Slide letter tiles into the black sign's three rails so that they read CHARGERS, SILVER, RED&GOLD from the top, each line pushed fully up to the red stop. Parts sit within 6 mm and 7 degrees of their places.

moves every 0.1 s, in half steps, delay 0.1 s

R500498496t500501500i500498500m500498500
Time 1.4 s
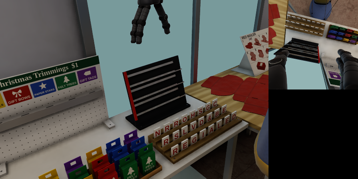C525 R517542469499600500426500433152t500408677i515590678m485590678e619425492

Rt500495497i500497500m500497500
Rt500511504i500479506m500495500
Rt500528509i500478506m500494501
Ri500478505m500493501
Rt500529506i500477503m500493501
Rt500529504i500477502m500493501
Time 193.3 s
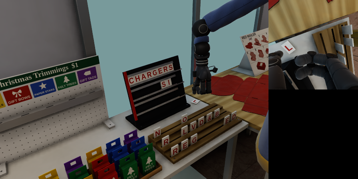C525 R582639503502599485519485403058t500394668i515475619m485475619e674501507

R497500539509468504500
R495498540507468505500
R496498537507468505500
R496500537509466504500
R496500537508468502500
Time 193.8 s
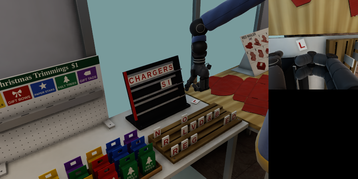C525 R581640514502600492549492413058t500394668i515475619m485475619e672499508

R496500537508468502500e492494502
R496500533509470504500e492490502
R496496530506476503500e500498500
R498496517504486502500
hold
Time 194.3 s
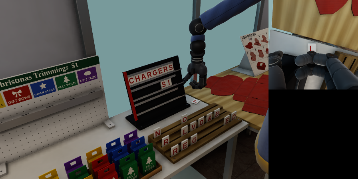C525 R579640525501600499572499430058t500394668i515475619m485475619e670497509

hold
hold
hold
hold
Rt500509506i500505512m500505512
Rt500503502i500507514m500507514
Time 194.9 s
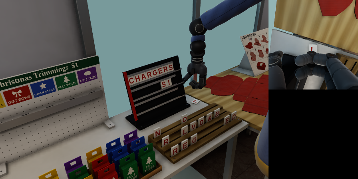C525 R579640525500600500573500432058t500394668i515475619m485475619e670498508

Rt500511506i500508513m500508513
Rt500521509i500509513m500509513
Rt500522510i500510513m500510513
Rt500516506i500511512m500511512
Rt500508503i500512512m500512512
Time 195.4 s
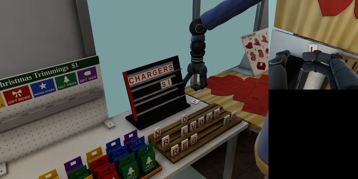C525 R579640525500600500573500432048t500416679i515486640m485486640e670498508

Ri500513511m500513511
Rt500503500i500514510m500514510
Rt500501500i500515510m500515510
Rt500501500i500515509m500515509
Rt500502500i500516508m500516508
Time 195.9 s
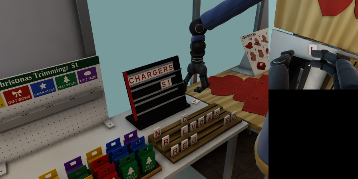C525 R579640525500600500573500432058t500425682i515505657m485505657e670498508

Rt500488495i500492502m500492502
Rt500491496i500508506m500508506
Rt500505501i500510506m500510506
Rt500512503i500516506m500516506
Rt500513503i500511505m500511505
